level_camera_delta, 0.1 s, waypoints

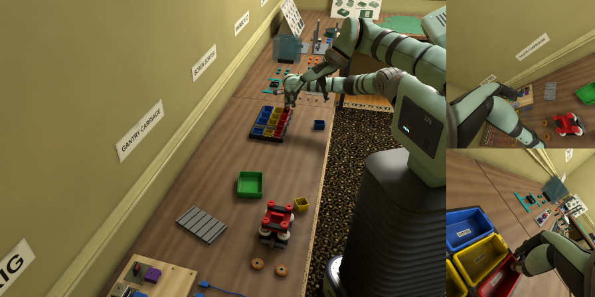R 302 941 1627, 1 100 -9, 17 9 98, 0, tips 12 32 105, 20 45 105, 4 43 106. L 220 471 855, 0 100 0, 98 0 19, 81, tips 13 10 103, 18 -89 104, 3 -90 105. Base. Camera 985, -3 59 81, 100 4 0

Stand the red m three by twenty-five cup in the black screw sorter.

R500502500500501500500t500499500i500501500m500501500 L500500499500500500500 B500501500
